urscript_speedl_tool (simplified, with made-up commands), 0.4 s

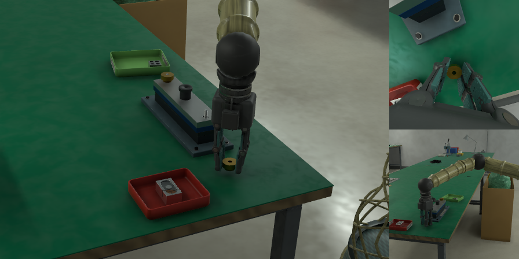R 102 687 1150, 1 100 0, 98 -1 -22, 28. Base. Camera 716, 2 47 88, 100 -4 0

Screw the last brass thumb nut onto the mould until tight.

speedl(in_tool([0.009, -0.003, -0.157, 0.00, 0.00, -1.75]), a=5)
rq_move(213)
set_base([0.000, 0.000, 0.000])
